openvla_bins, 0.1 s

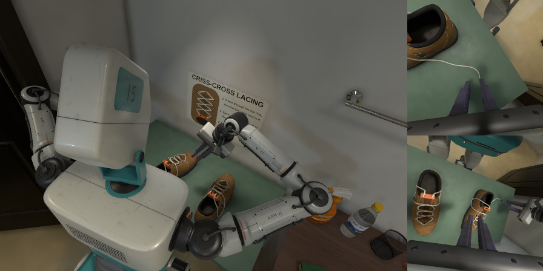R -28 83 876, -50 47 73, -73 -68 -7, 14. L -357 98 1080, -12 75 65, -86 24 -44, 26. Base. Camera 924, 9 -72 -68

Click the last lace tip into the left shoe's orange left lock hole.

125 123 130 153 113 101 27 116 134 139 132 115 112 51 128 128 128
